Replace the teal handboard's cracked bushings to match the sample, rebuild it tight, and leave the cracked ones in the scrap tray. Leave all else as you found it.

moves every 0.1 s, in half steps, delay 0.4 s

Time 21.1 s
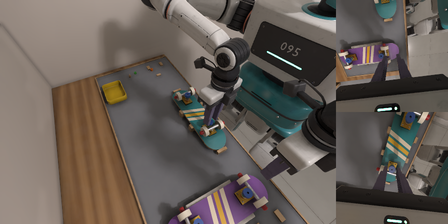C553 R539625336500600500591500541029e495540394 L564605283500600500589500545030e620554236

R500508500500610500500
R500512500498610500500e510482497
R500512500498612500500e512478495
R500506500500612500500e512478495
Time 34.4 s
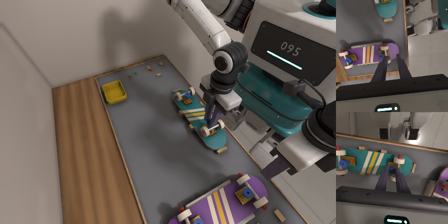C553 R539627336500600500563500422022e499531393 L564605283500600500589500545030e620554236

R500500500500390500500e492516501
R498500500500390500500
R498500500500388500500
R498500500500388500500
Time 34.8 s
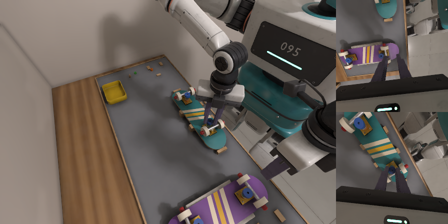C553 R539627336500600500600500496022e496537393 L564605283500600500589500545030e620554236

R500500500500390500500e496514500
R500500502500390500500
R500500500500388500500
R498500500500388500500e496514502
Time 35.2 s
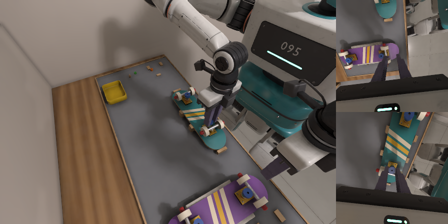C553 R539627336500600500568500573022e494541393 L564605283500600500589500545030e620554236

R498500500500388500500
R500500500500390500500
R500500500500394500500
R500500500500412500500e500504498
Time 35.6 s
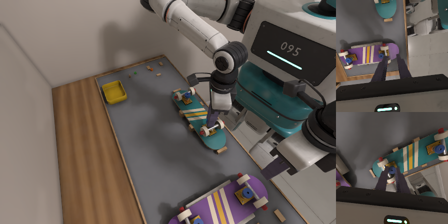C553 R539627336500600500490500599022e493544394 L564605284500600500589500545030e620554236

R500500500500436500515
R500500500500466500507
hold
hold
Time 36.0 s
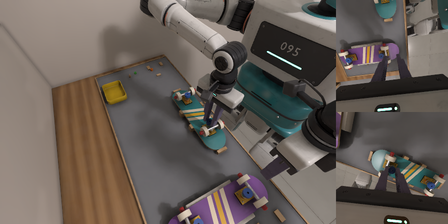C553 R539627336500600500423500564022e492547394 L564605284500600500589500545030e620554236

hold
hold
R500500500500508500500
R500496500500548500500
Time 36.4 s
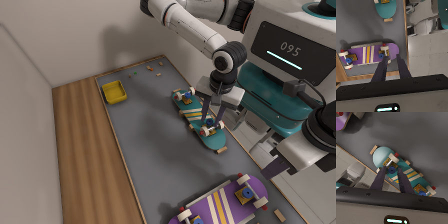C553 R539627336500600500414500552029e492547394 L564605283500600500589500545030e620554236

R500490500500590500500
R500490500500606500500
R502492500500610500500e508476499
R500494500500612500500e508474499
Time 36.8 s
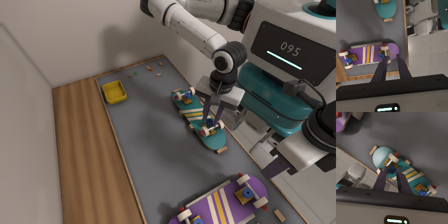C553 R539627336500600500424500565029e492547394 L564605283500600500589500545030e620554236

R500498500500612500500
R500500500498612500500
R500500500498610500500e508478503
R500500500500610500500
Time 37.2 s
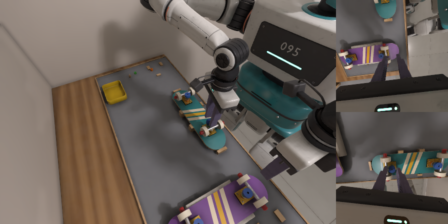C553 R539625336500600500497500600029e494542394 L564605283500600500589500545030e620554236

R500500500500612500500
R500500500500612500500e510478497
R500500500498610500500
R500500500498610500500
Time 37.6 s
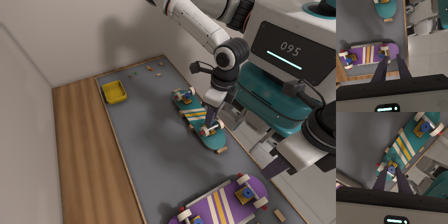C553 R539625336499600500574500568029e495538394 L564605284500600500589500545030e620554236

R500500500500610500500e512474499
R500502500500612500500
R500506500500612500500
R500510500500610500500
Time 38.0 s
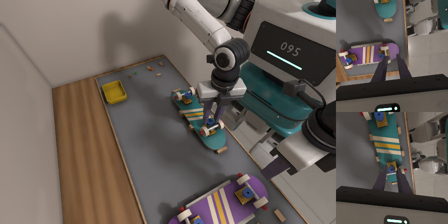C553 R539625336500600500599500489029e497533394 L564605283500600500589500545030e620554236

R500510500498610500500e517474493
R500506500498612500500e521468493
R500502500500604500471
R500500500500562500500
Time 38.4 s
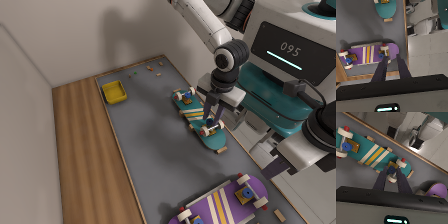C553 R539627336500600501557501418029e500529392 L564605284500600500589500545030e620554236

R500500500500520500500
hold
R500500502500496500500
R500500502500470500500
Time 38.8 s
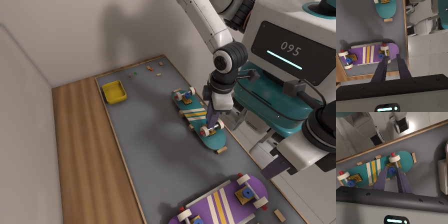C553 R539627336500600500491500400028e504523391 L564605283500600500589500545030e620554236

R500500500502438500500
R500500500502412500500
R500500500500398500500
R500500500500390500500e486524503
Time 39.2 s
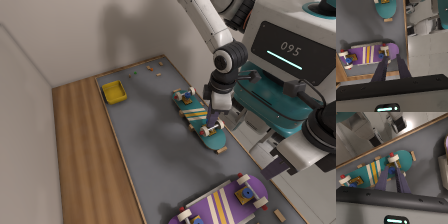C553 R539627336500600500499500400024e503524392 L564605283500600500589500545030e620554236

R500500500502388500500
R500500500502388500500
R500500500502388500500
R500500498500388500500e492520499
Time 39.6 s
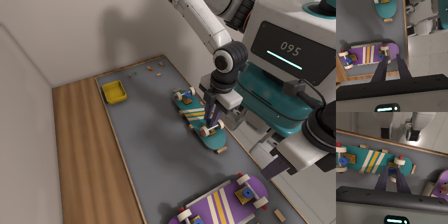C553 R539627336500600500567500426024e500529392 L564605284500600500589500545030e620554236

R500500498500388500500
R500500498500388500500
R500500498500390500500
R502500500500390500500e494516502
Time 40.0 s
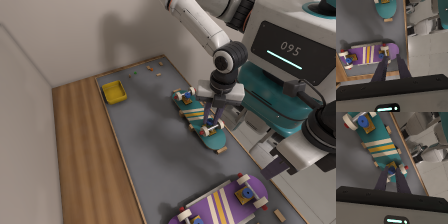C553 R539627336500600500600500503024e497535393 L564605284500600500589500545030e620554236

R502500500500388500500
R502502500500388500500
R500500500500388500500e494514504
R500500500500388500500
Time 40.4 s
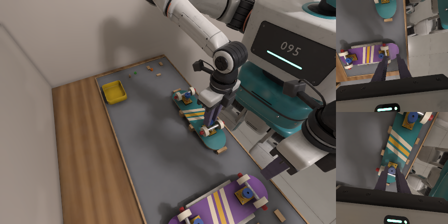C553 R539627336500600500564500577024e495539393 L564605284500600500589500545030e620554236

R500500500500388500500
R500500500500388500500e496514500
R500500500500388500500
R500500502500388500500
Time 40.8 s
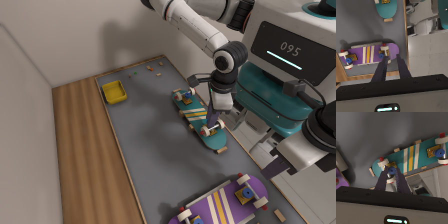C553 R539627336500600500483500599024e494543394 L564605283500600500589500545030e620554236

R500498502500392500500
R500494500500406500500e500504500
R500494500502426502500
R500496500500458502500
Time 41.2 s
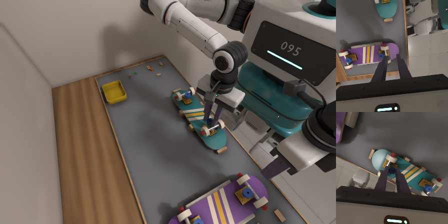C553 R539627336501600500414501551024e492547394 L564605283500600500589500545030e620554236

R500498500500486500500
hold
hold
R500494500
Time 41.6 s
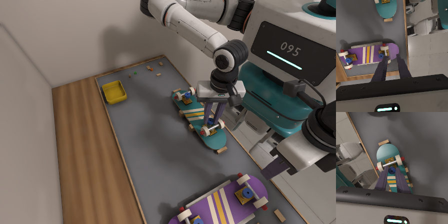C553 R539626336500600500400500499024e492548394 L565605283500600500589500545030e620554236

R500484500500504500500
R498472502500516500500
R496462504500530500500
R483460511500550500500
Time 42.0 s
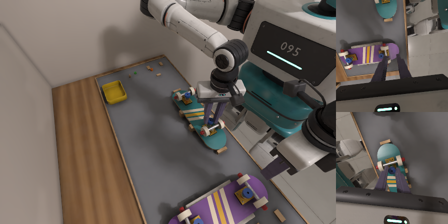C553 R539625336500600500400500498024e492548394 L564605283500600500589500545030e620554236

R466466524500564500500 L500500502500500500540
R449474535500570500500e497482566 L495502510500500500540
R439482544500570500500e498488578 L488504521500500500540
R432492547500570500500e500500580 L481506541500500500540
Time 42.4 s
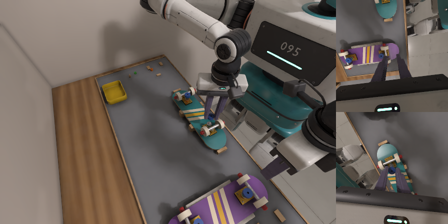C553 R537618337500600500402500521024e493544397 L564605283500600500589500545030e620554236

R430500549502570500500e502506578 L472510560500502500540
R430506549502570500500e505512575 L462514578500502500540
R432512547500570500500e507518571 L458518587500500500522
R432522547500570502500e509520565 L457520593
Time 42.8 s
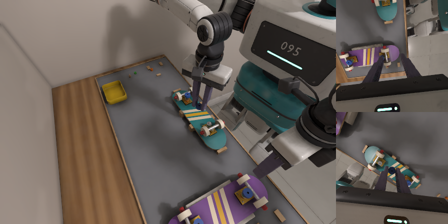C553 R525614346500600499427501569024e492542414 L562606288500600500589500545076e615553237

R435530545502570502500e510520557 L457522591
R441538542502570500500e509524547 L457524591
R445548538500568500500e509526543 L458526587
R456560531500556502500 L462528578502502500500
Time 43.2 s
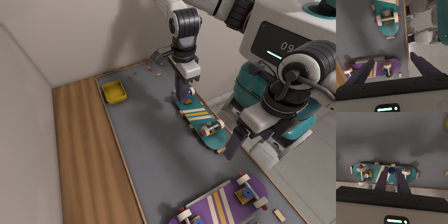C553 R509617357500600499474501597024e494546430 L553610307500600499589500545119e595552246

R468566524500538502500 L470530562
R483566513500520502500 L481528539
R494558504 L491520519502500502500
R498542500 L498510506
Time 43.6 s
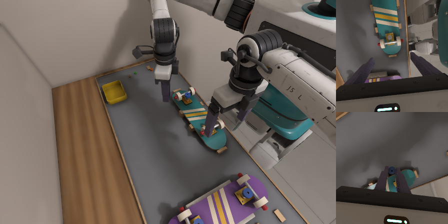C553 R497627365500600500524500597024e495551439 L544615326501600499590500544119e578553260

R500528500
R500520500
R500514500 L500500500
hold
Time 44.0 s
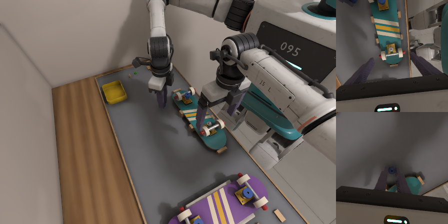C553 R495640367500600500532500595024e495556440 L541620332500600500590500544119e574555264

hold
L500508500
L498516500500498500500
L498528498500496500500
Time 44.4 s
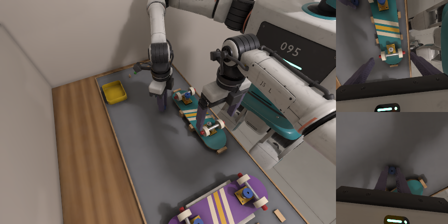C553 R495643367500600500532500595024e494558440 L541620332500600500590500544119e574555264

L500536498500496500500
L500538500
L500536500
L500528500
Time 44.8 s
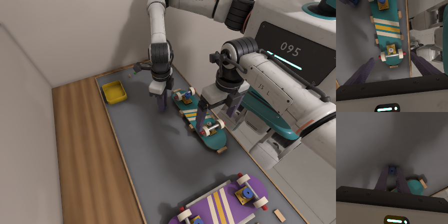C553 R495643367499600500532500595024e494558440 L541624332500600500589500545119e574557264

L500518500
hold
hold
L500500500500500500460
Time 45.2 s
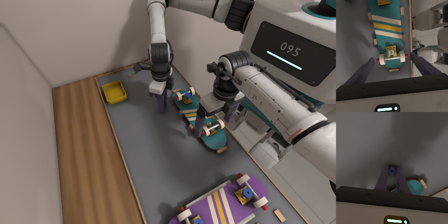C553 R495643367499600500532500595024e494558440 L541631332500600500589500546119e574561264

L500500500500500500460
L500500500500500500460
hold
L500500500500500500460
L500500500500500500460
L500500500500500500460
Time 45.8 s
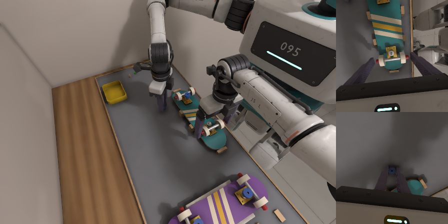C553 R495643367499600500532500595024e494558440 L541632332500600500589500546108e574562264

L500500500500500500460
hold
hold
hold
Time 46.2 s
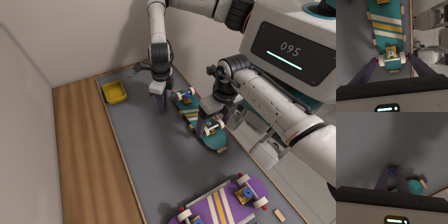C553 R495643367499600500532500595024e494558440 L541632332500600500589500546104e574562264

hold
hold
hold
hold
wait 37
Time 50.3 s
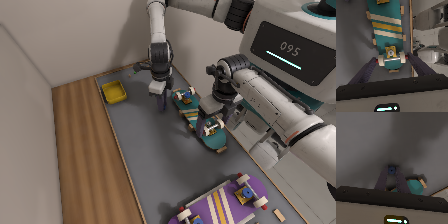C553 R495643367499600500532500595024e494558440 L541632332500600500589500546104e574562264

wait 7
R500500500500500500515 L500492500
R500500500500500500508 L500484500
L500478500
L500472500
L500470500
L500470500
L500468500
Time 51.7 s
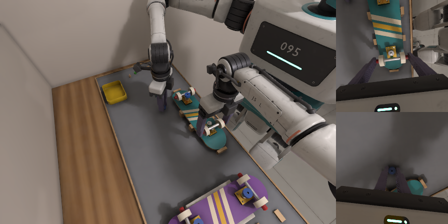C553 R495643367499600500532500595032e494558440 L541630332500600500589500546104e574560264

L500466498
R502490500 L505472490
R502478500500502500491 L509480481
R502460498500506500500 L519484465
